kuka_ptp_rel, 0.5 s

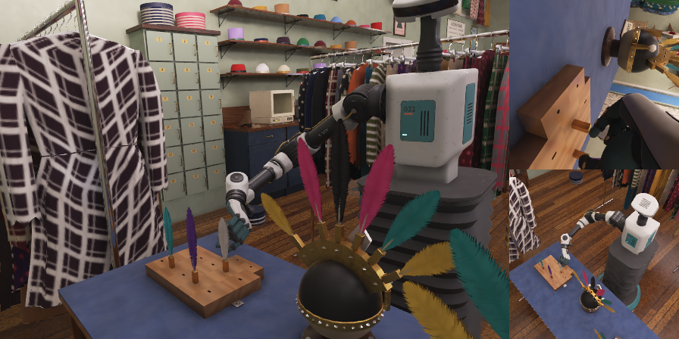R joints -15 57 86 -54 40 25, 447 -390 86, 81 -6 -58, 4 100 -4, 14, tips 15 27 124, 15 67 125, 6 43 74, -10 40 66, -22 39 60. Torso joints 332. Base. Camera 1060 317 506, -71 -67 -21, -68 74 -5

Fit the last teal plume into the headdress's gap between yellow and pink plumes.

PTP_REL {A1 22.53, A2 -9.31, A3 -28.14, A4 -5.76, A5 16.82, A6 -9.43}
GRIP(13.9)
